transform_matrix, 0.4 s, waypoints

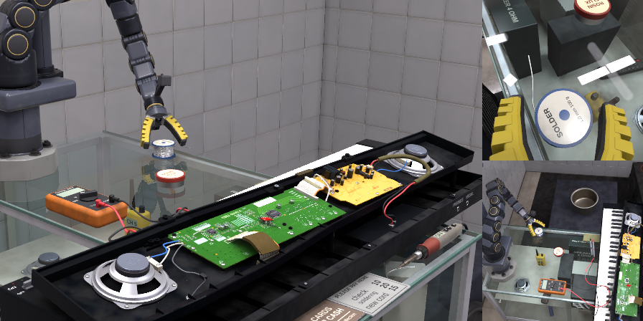R 158 280 34, 70 -41 -58, -50 -87 1, 62. Camera 1389 -969 557, -60 74 -31, 78 63 2
matrix: 0.507 -0.502 0.701 0.158 -0.288 -0.865 -0.411 0.280 0.812 0.006 -0.583 0.034; gripper: 0.062

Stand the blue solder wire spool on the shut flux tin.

matrix: 0.508 -0.501 0.700 0.158 -0.289 -0.865 -0.409 0.280 0.811 0.006 -0.585 0.030; gripper: 0.061
